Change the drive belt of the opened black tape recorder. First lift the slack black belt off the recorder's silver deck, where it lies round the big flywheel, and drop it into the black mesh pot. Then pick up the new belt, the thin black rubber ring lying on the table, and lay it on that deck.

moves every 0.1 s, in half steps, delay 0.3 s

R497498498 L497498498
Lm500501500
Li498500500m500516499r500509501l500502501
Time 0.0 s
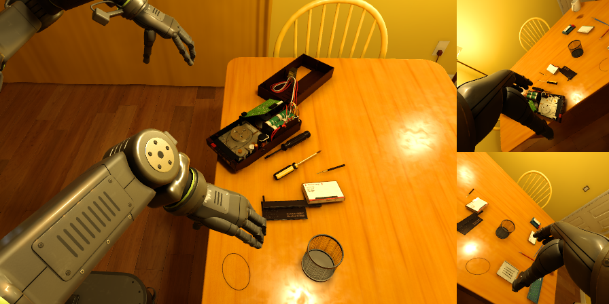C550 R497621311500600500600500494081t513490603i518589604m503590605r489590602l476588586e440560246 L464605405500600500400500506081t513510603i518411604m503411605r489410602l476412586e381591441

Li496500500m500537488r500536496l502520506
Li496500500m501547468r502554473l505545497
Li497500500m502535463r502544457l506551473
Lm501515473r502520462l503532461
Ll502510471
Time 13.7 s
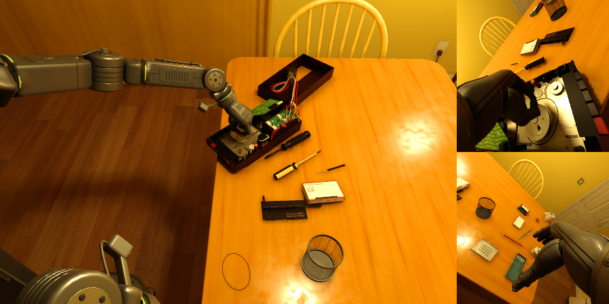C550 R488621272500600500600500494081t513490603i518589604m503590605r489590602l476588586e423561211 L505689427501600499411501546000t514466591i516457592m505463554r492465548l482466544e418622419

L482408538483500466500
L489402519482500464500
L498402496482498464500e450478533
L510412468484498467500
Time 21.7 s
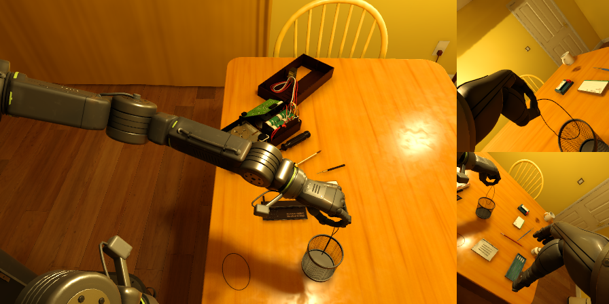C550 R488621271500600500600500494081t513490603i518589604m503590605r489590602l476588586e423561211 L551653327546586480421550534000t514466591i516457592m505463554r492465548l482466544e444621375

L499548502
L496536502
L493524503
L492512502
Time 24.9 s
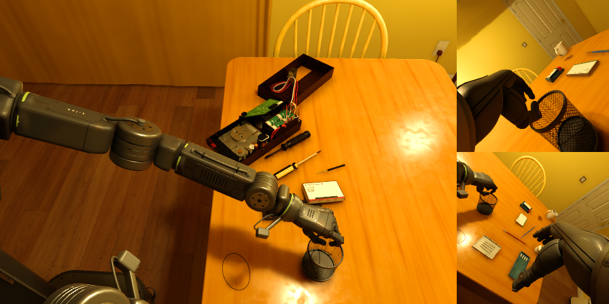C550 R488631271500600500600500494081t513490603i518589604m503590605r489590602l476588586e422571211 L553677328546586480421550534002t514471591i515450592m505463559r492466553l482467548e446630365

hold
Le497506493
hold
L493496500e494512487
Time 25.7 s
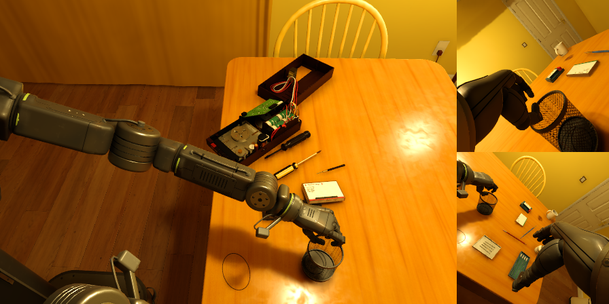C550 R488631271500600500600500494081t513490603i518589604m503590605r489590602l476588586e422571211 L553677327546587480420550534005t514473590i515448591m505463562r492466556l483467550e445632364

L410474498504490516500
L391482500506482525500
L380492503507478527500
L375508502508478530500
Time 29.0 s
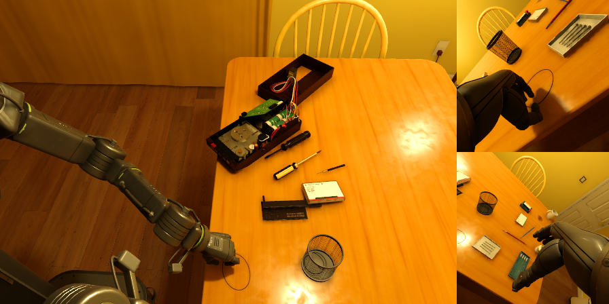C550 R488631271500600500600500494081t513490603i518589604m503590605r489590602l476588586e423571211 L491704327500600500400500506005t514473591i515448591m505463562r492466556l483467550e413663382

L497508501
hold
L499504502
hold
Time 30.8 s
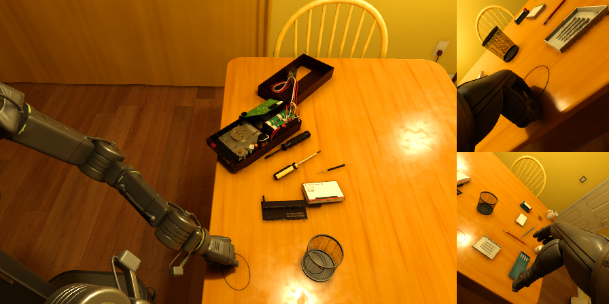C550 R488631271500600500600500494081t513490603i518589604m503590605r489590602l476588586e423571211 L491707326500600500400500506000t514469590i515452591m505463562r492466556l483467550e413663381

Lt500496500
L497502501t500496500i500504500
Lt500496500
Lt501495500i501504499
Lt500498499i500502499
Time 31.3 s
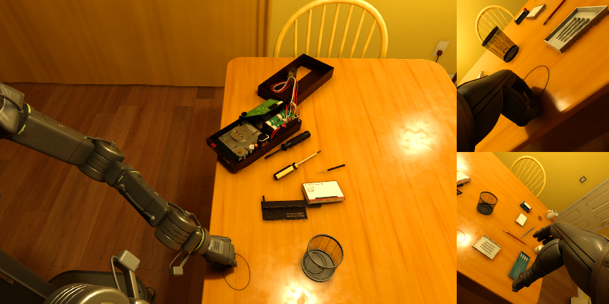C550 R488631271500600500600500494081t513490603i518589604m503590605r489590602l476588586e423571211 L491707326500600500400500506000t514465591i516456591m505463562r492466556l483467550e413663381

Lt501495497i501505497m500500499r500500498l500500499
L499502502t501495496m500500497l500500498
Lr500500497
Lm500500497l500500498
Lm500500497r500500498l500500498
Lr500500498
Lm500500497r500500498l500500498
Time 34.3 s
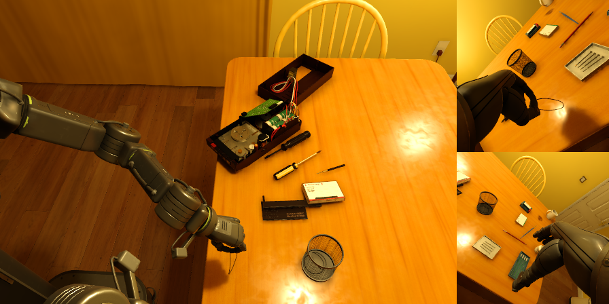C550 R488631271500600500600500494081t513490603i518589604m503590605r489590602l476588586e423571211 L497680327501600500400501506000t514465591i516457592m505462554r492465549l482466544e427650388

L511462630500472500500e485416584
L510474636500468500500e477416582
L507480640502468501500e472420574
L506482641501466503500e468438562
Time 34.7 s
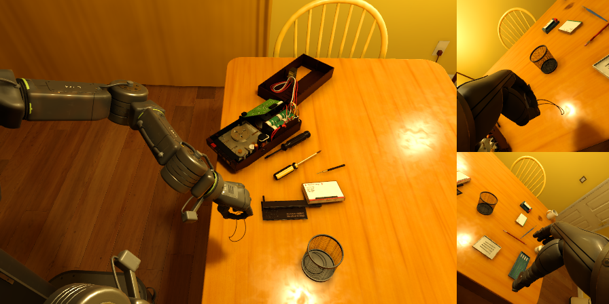C550 R488631271500600500600500494081t513490603i518589604m503590605r489590602l476588586e422571211 L501668343501600500400501495000t514465591i516457592m505462554r492465549l482466544e432632404

L506482641499466502500e461458554
L506482639500466500500e459472545
L507484637500468500500e460478539
L507484637502468501500e464480532
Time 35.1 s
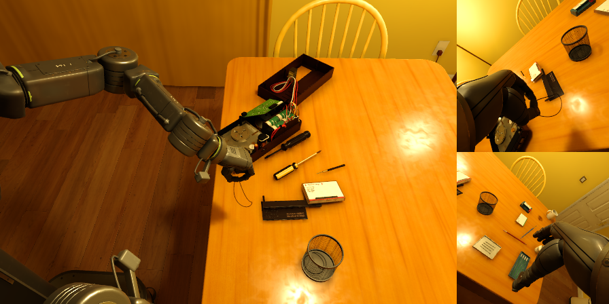C550 R488631272500600500600500494081t513490603i518589604m503590605r489590602l476588586e422571211 L502665367500600500403500476000t514465591i516457592m505462554r492465549l482466544e427618418

L509484638503468499500e467482527
L509486638501468498500e472482523
L511492637501470498500
L515500635500474500500
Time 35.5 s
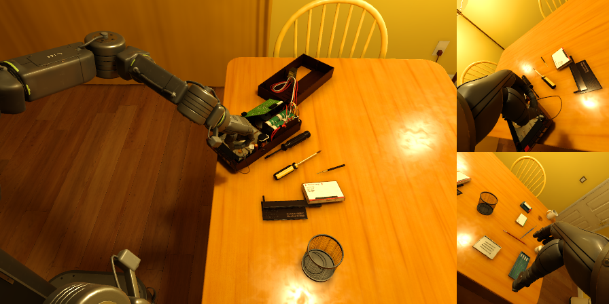C550 R488631272500600500600500494081t513490603i518589604m503590605r489590602l476588586e422571211 L504662391500600499409499458000t514465591i516457592m505462554r492465549l482466544e420614426

L520506631502478501500
L524514619503486499500
L525520606503490499500
L523524586
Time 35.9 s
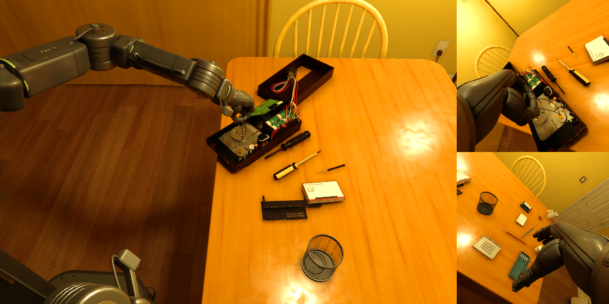C550 R488631272500600500600500494081t513490603i518589604m503590605r489590602l476588586e423571211 L507661417500600499419499441000t514465591i516457592m505462554r492465549l482466544e415611429

L521522566
L514516543
L509512524
L504506509
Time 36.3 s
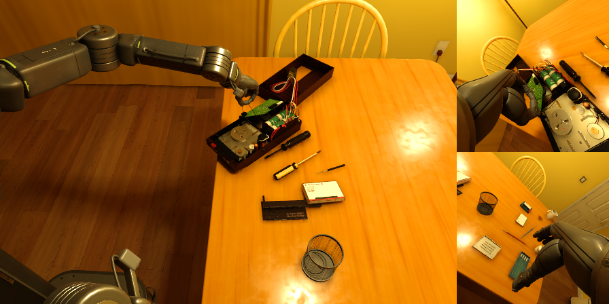C550 R488631272500600500600500494081t513490603i518589604m503590605r489590602l476588586e423571211 L511664434500600499423499436000t514465591i516457592m505462554r492465549l482466544e417612428

hold
hold
hold
hold
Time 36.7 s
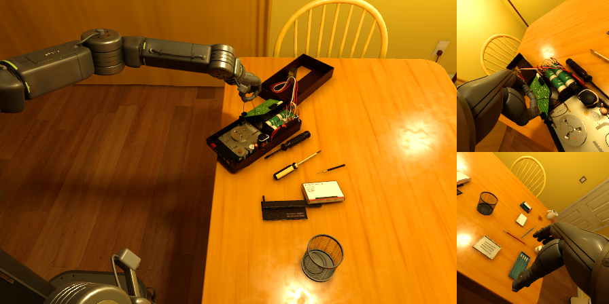C550 R488631272500600500600500494081t513490603i518589604m503590605r489590602l476588586e423571211 L513667440500600500423500436000t514465591i516457592m505462554r492465549l482466544e419613427

hold
L498498496
L499496495
hold
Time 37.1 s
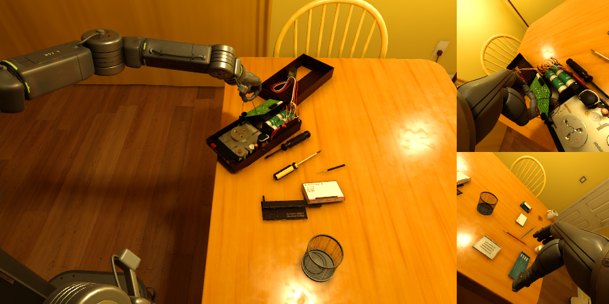C550 R488631272500600500600500494081t513490603i518589604m503590605r489590602l476588586e423571211 L513667440500600500423500436000t514465591i516457592m505462554r492465549l482466544e419613426

L498496496
hold
hold
hold
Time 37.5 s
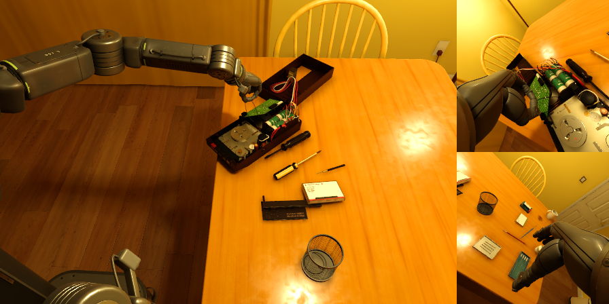C550 R488631272500600500600500494081t513490603i518589604m503590605r489590602l476588586e423571211 L513667440500600500423500436000t514465591i516457592m505462554r492465549l482466544e419613426

hold
hold
hold
hold
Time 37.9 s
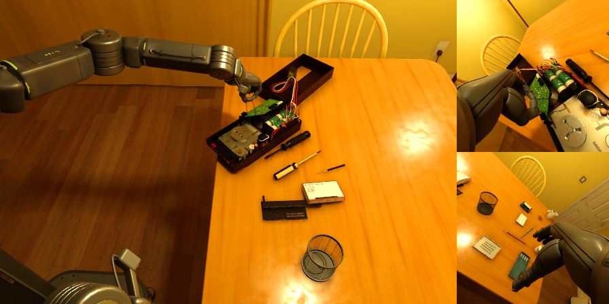C550 R488631272500600500600500494081t513490603i518589604m503590605r489590602l476588586e423571211 L513667440500600500423500436000t514465591i516457592m505462554r492465549l482466544e419613427

hold
hold
hold
hold
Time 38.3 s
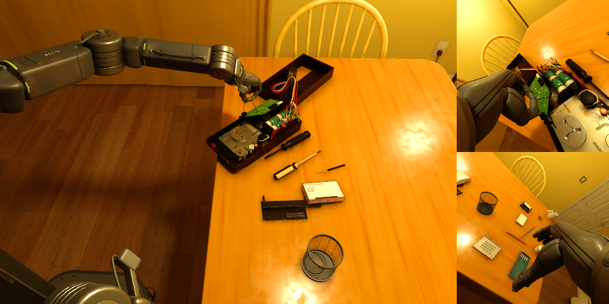C550 R488631272500600500600500494081t513490603i518589604m503590605r489590602l476588586e423571211 L513667440500600500423500436000t514465591i516457592m505462554r492465549l482466544e419613427

hold
hold
hold
hold
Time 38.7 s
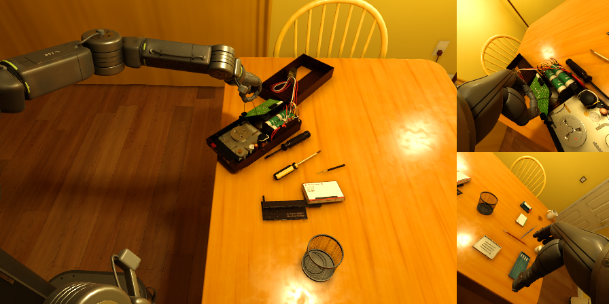C550 R488631272500600500600500494081t513490603i518589604m503590605r489590602l476588586e423571211 L513667440500600500423500436000t514465591i516457592m505462554r492465549l482466544e419613427

hold
hold
hold
hold
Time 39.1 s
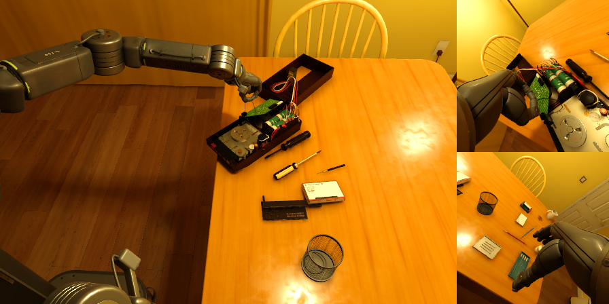C550 R488631272500600500600500494081t513490603i518589604m503590605r489590602l476588586e423571211 L513667440500600500423500436000t514465591i516457592m505462554r492465549l482466544e419613427

hold
hold
hold
hold
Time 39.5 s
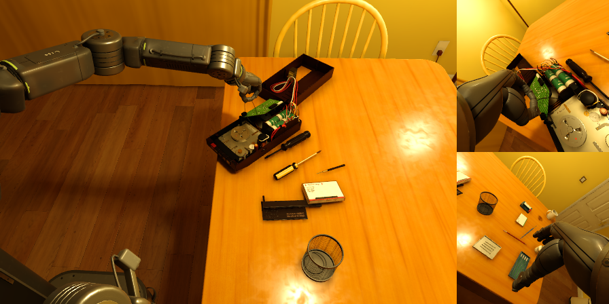C550 R488631272500600500600500494081t513490603i518589604m503590605r489590602l476588586e423571211 L513667440500600500423500436000t514465591i516457592m505462554r492465549l482466544e419613427

hold
hold
hold
hold
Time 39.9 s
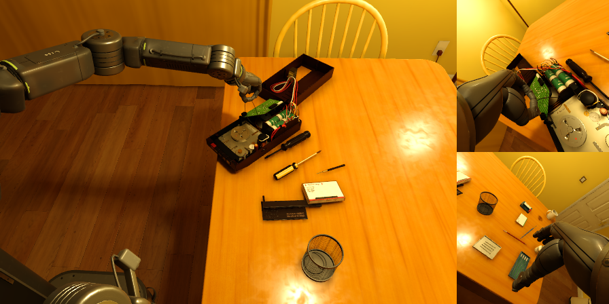C550 R488631272500600500600500494081t513490603i518589604m503590605r489590602l476588586e423571211 L513667440500600500423500436000t514465591i516457592m505462554r492465549l482466544e419613427

hold
L502518497
L505538496
L503556495
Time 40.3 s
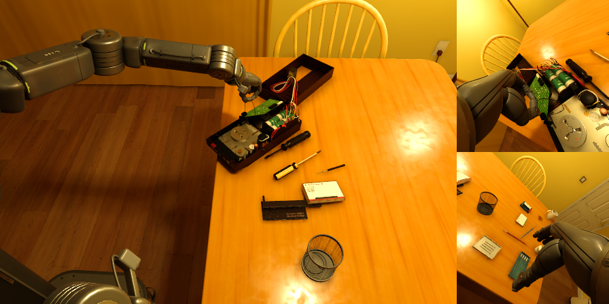C550 R488631272500600500600500494081t513490603i518589604m503590605r489590602l476588586e423571211 L513667440500600500423500436000t514465591i516457592m505462554r492465549l482466544e419613427

L497564493500498500500
L486566489500496500500
L475564483501494498500
L465558477501494498500
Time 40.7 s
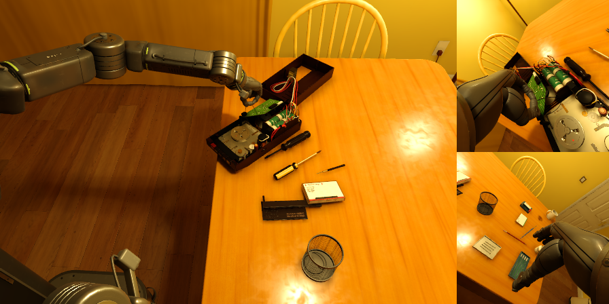C550 R488631272500600500600500494081t513490603i518589604m503590605r489590602l476588586e423571211 L514672440500600500423500436000t514465591i516457592m505462554r492465549l482466544e420615425

L459554471500494500500
L454548468498494499500
L452544464500494500500
L448538462
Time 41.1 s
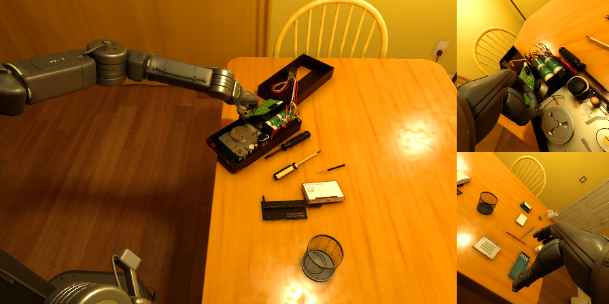C550 R488631272500600500600500494081t513490603i518589604m503590605r489590602l476588586e423571211 L511683437500600500425500434000t514465591i516457592m505462554r492465549l482466544e419620424

L446532461
L449526465
L456520469
L469512477
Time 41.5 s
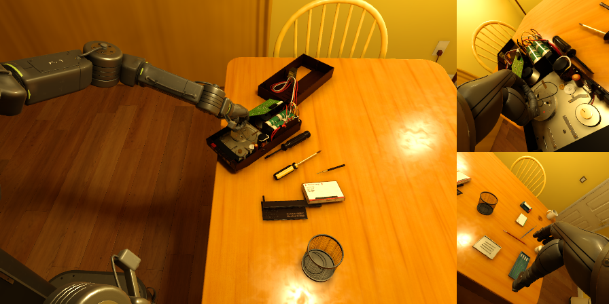C550 R488631272500600500600500494081t513490603i518589604m503590605r489590602l476588586e423571211 L503692432501600500427501432000t514465591i516457592m505462554r492465549l482466544e414622427

hold
hold
hold
hold
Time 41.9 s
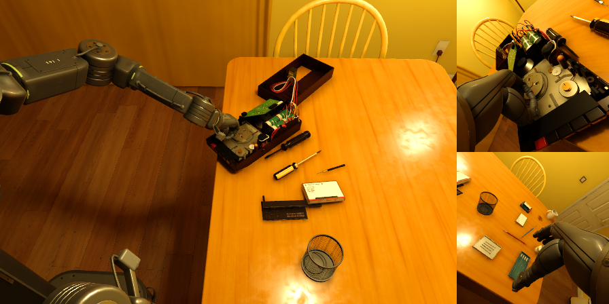C550 R488631272500600500600500494081t513490603i518589604m503590605r489590602l476588586e423571211 L496696426501600501427501431000t514465591i516457592m505462554r492465549l482466544e410622429

Lt501495497
Lt501499498i500500498m500500502r500500502l500500501
Lt500506499i499494499m500501506r500501504l500501503
Lt501509500i499490500m500501507r500501503
Lt500509501i499491501r500502503l501502503
Lm500501503r500501503l501501503
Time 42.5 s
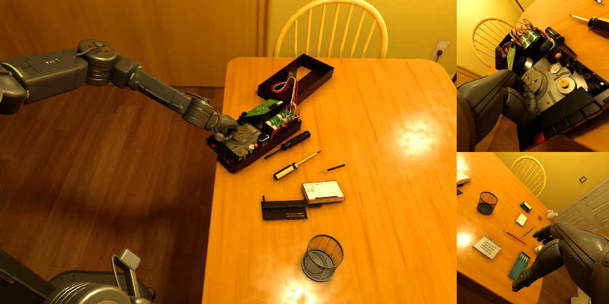C550 R488631272500600500600500494081t513490603i518589604m503590605r489590602l476588586e423571211 L495696426500600500427500431000t514465590i516456591m506462555r492465550l482466545e410622429

Lt500502500m500500502
hold
L498490499r500499501
L498472499
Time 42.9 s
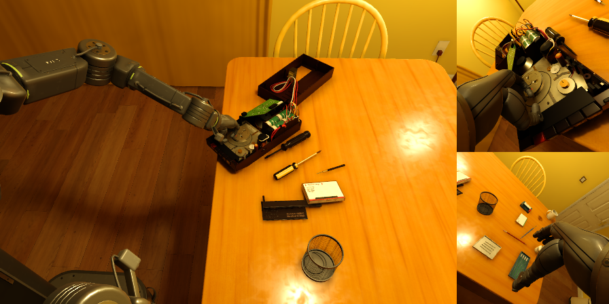C550 R488631272500600500600500494081t513490603i518589604m503590605r489590602l476588586e423571211 L495696426500600500427500431007t514475591i515446592m506464562r492467554l482468549e410622429

L498446499r500500501
L498420499l500500501
L497400501500498500500
L498390499e490454517
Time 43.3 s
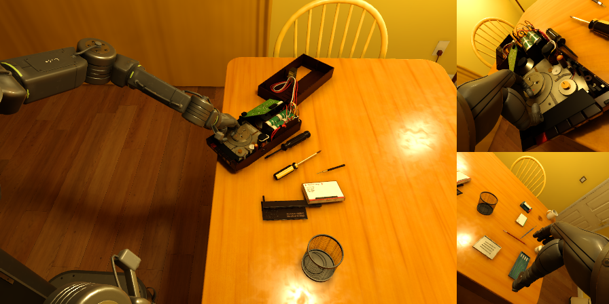C550 R488631272500600500600500494081t513490603i518589604m503590605r489590602l476588586e423571211 L495694426500600500427500431007t515475591i515446592m506463562r492466555l482468550e410622429

L498386499
L497390501
L497400501
L498420499
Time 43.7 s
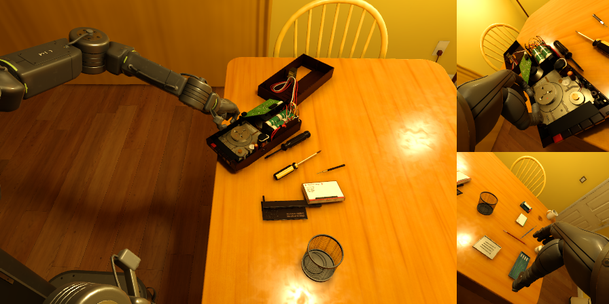C550 R488631272500600500600500494081t513490603i518589604m503590605r489590602l476588586e423571211 L495677426501600500428501431007t515475591i515446592m506463562r492467556l482468550e407616433

L498438499
L498464499
hold
hold
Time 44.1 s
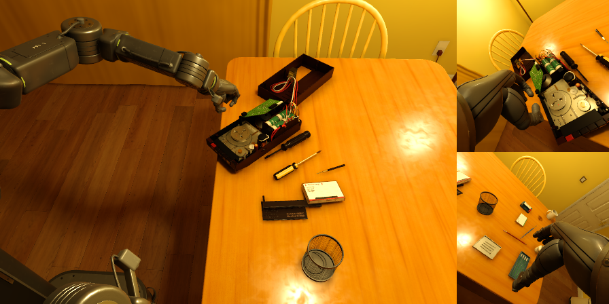C550 R488631272500600500600500494081t513490603i518589604m503590605r489590602l476588586e423571211 L495661426500600500428500431007t515475591i515446592m506463562r492467556l482468550e406610435

hold
hold
hold
hold
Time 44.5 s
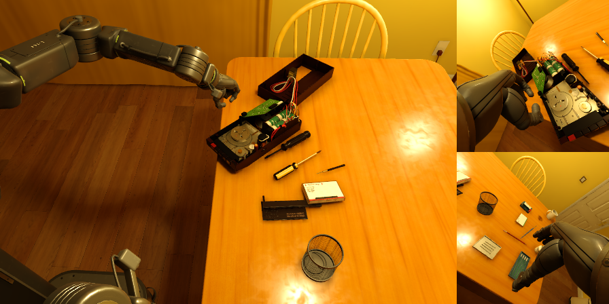C550 R488631272500600500600500494081t513490603i518589604m503590605r489590602l476588586e423571211 L495658426500600500428500431007t515475591i515446592m506463562r492467556l482468550e405609435

hold
hold
hold
hold
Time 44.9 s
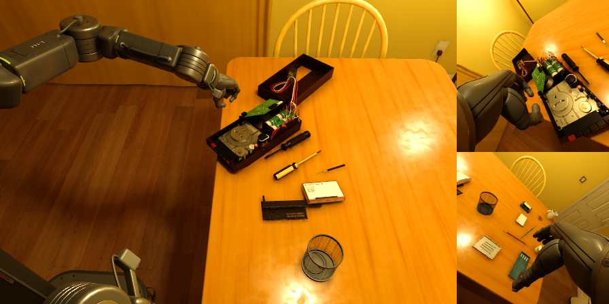C550 R488631272500600500600500494081t513490603i518589604m503590605r489590602l476588586e423571211 L495658426500600500428500431007t515475591i515446592m506463562r492467556l482468550e405609435

hold
hold
hold
hold
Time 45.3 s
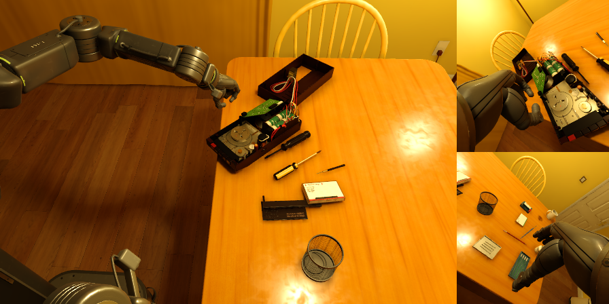C550 R488631272500600500600500494081t513490603i518589604m503590605r489590602l476588586e423571211 L495658426500600500428500431007t515475591i515446592m506463562r492467556l482468550e405609435

done
